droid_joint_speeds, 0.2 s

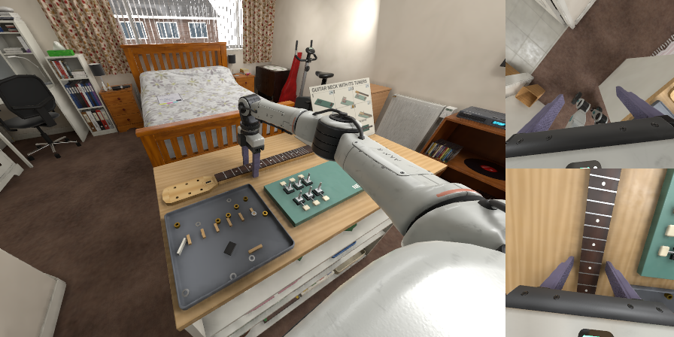R joints 85 29 -84 39 -95 88 105, 628 -347 16, 0 0 -100, -100 9 0, 78. L joints 122 59 -104 99 -72 101 -92, 439 322 202, 0 0 -100, 74 -68 0, 128. Torso joints 365. Base. Camera 142 -46 466, 66 -42 -62, -54 -84 0

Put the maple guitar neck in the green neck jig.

[-0.01, 0.00, 0.00, 0.00, 0.00, -0.01, 0.01, 0.71, 0.00, 0.00, 0.00, 0.00, 0.00, 0.00, 0.00, 0.00, 0.000, 0.000, 0.000, 0.00]
